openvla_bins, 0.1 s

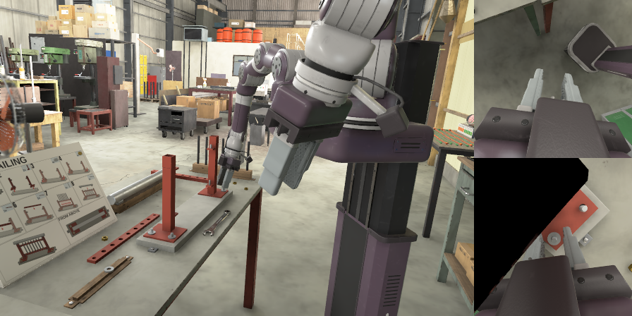R -61 111 1484, -30 95 7, -56 -23 79, 33. L 58 28 455, -29 83 47, 72 -13 68, 32. Base. Camera 527, 5 -97 -24

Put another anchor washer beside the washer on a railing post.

129 108 123 128 128 128 88 128 128 128 128 128 128 87 128 128 128
